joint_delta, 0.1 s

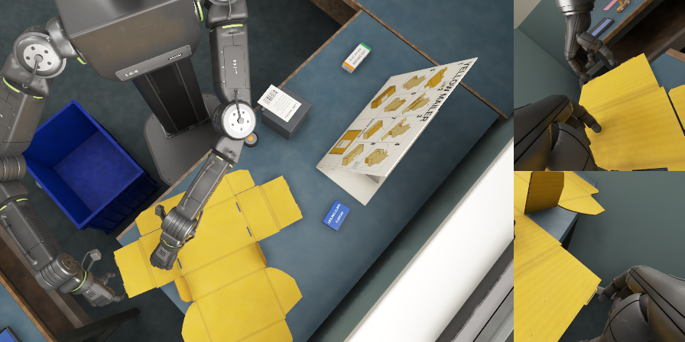R joints 39 54 -48 75 72 -49 7, 564 -358 3, -14 18 -97, 99 11 -12, 32, tips 13 9 105, 13 71 105, 5 36 62, -8 34 56, -18 33 50. L joints 61 -11 -78 47 62 -45 -8, 543 -196 15, 0 0 -100, -46 89 0, 33, tips 13 -8 104, 13 -71 105, 5 -37 63, -8 -34 55, -18 -33 50. Torso joints 725. Base. Camera 674 27 1045, -24 11 -96, 41 91 1

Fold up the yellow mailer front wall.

R512470522419616465361501t500500500i500500500m500500499r500500499l500500500 L497493498480507507487499t500500500i500500500m500500500r499500500l500500500 B500500500
